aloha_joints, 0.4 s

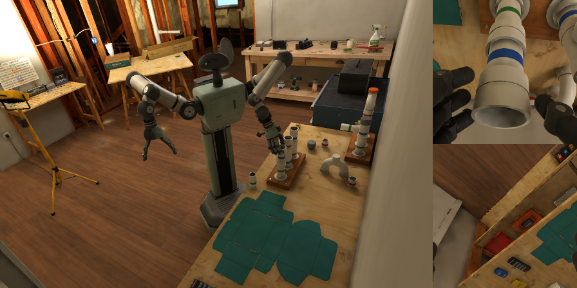R joints 11 136 -1 108 -74 42 31, 404 -499 400, 16 -1 -99, 14 99 1, 126, tips 0 -75 145, 23 74 147, 0 74 147, -23 74 147. L joints 137 14 -125 120 -69 8 131, 524 136 247, 40 25 -88, -56 82 -2, 60, tips 0 38 145, 23 -36 146, 0 -40 147, -23 -36 146. Torso joints 710. Base. Camera 1491 -581 1102, -79 28 -55, 41 90 -13
[2.385, 0.244, -2.182, 2.091, -1.199, 0.139, 2.281, 0.48, 0.000, 0.038, 0.145, 0.023, -0.036, 0.146, 0.000, -0.040, 0.147, -0.023, -0.036, 0.146, 0.191, 2.367, -0.018, 1.879, -1.295, 0.741, 0.536, 1.00, 0.000, -0.075, 0.145, 0.023, 0.074, 0.147, 0.000, 0.074, 0.147, -0.023, 0.074, 0.147, 0.710, 0.000, 0.000, 0.000]

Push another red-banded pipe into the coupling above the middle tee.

[2.420, 0.261, -2.163, 2.083, -1.218, 0.180, 2.254, 0.54, 0.000, 0.043, 0.145, 0.023, -0.042, 0.146, 0.000, -0.042, 0.147, -0.023, -0.042, 0.146, 0.193, 2.366, -0.018, 1.881, -1.295, 0.740, 0.536, 1.00, 0.000, -0.075, 0.145, 0.023, 0.074, 0.147, 0.000, 0.074, 0.147, -0.023, 0.074, 0.147, 0.710, 0.000, 0.000, 0.000]
